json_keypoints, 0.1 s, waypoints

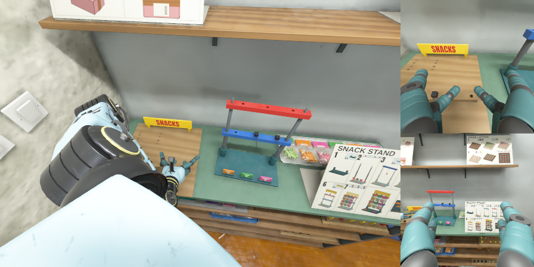R 330 -378 474, 74 67 -5, 67 -74 0, 112, tips 19 -66 131, 19 66 131, -19 66 131, -19 -66 131. L 276 383 152, 69 60 -40, 66 -75 0, 112, tips 18 75 127, 19 -75 127, -19 -21 132, -19 21 132. Base. Head 48 50. Camera 102 57 750, 43 48 -77, 74 -67 0
{"right": {"points": [241.3, -458.6, 479.9, 286.2, -329.4, 473.4, 374.4, -427.3, 473.6], "thumb": [18.7, -65.9, 131.3], "index": [18.6, 65.8, 131.1], "middle": [-18.6, 66.4, 131.0], "ring": [-18.6, -66.2, 131.0]}, "left": {"points": [193.6, 310.1, 200.1, 319.8, 333.1, 152.4, 232.8, 432.0, 151.9], "thumb": [18.1, 74.7, 127.2], "index": [18.6, -75.1, 127.1], "middle": [-18.6, -21.4, 131.8], "ring": [-18.6, 21.0, 131.5]}, "base": [0.0, 0.0, 0.000], "head": [0.839, 0.874]}

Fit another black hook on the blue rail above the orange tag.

{"right": {"points": [241.7, -459.2, 479.7, 286.7, -330.1, 473.1, 374.8, -428.0, 473.4], "thumb": [18.7, -65.2, 131.2], "index": [18.6, 66.1, 130.5], "ring": [-18.6, -66.1, 131.0]}, "left": {"points": [156.7, 338.0, 180.9, 283.0, 355.2, 131.1, 201.2, 458.3, 133.2], "thumb": [18.1, 74.8, 127.1], "index": [18.6, -74.9, 126.7], "middle": [-18.6, -21.1, 131.7], "ring": [-18.6, 20.7, 131.5]}, "base": [-0.2, 0.1, -0.001], "head": [0.834, 0.873]}
